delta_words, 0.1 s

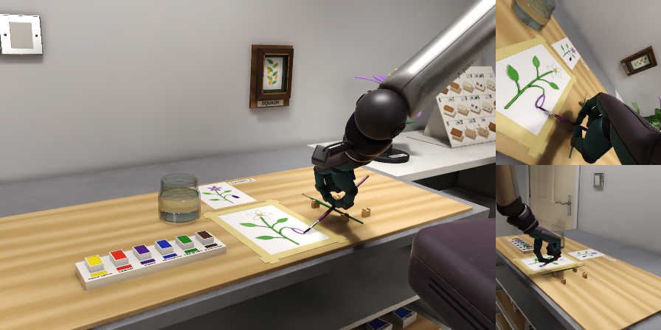R 182 312 795, 23 96 16, -51 -2 86, 0, tips 17 37 106, 19 53 109, 7 44 65, -10 42 58, -21 40 53. Base. Camera 359, 1 28 96, 100 -4 0

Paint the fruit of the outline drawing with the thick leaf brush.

R left 4 away 10 tipaway 0 open 1t500503499i501496498m500500501r500500500l501500500 B500500500
